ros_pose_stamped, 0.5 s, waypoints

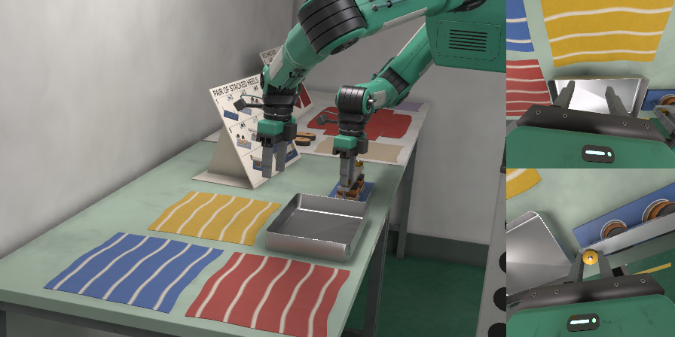R 311 81 82, -1 0 -100, -12 -99 0, 27. L 421 335 150, 0 0 -100, -8 -100 0, 61. Base. Camera -163 1933 614, 36 -90 -26, -92 -38 6
right_pose: {position: {x: 0.3106, y: 0.0807, z: 0.0815}, orientation: {x: -0.998, y: 0.061, z: 0.006, w: 0.001}}
right_gripper: {position: 0.0271}
left_pose: {position: {x: 0.4207, y: 0.3349, z: 0.1498}, orientation: {x: 0.999, y: -0.040, z: 0.000, w: 0.002}}
left_gripper: {position: 0.0605}
base: {forward: 0.0000, left: 0.0000, turn_left: 0.000}

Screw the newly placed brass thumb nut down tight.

right_pose: {position: {x: 0.3132, y: 0.0790, z: 0.0789}, orientation: {x: -0.833, y: 0.553, z: 0.002, w: -0.006}}
right_gripper: {position: 0.0121}
left_pose: {position: {x: 0.4214, y: 0.3346, z: 0.1496}, orientation: {x: 0.999, y: -0.039, z: 0.001, w: 0.001}}
base: {forward: 0.0001, left: -0.0001, turn_left: 0.000}
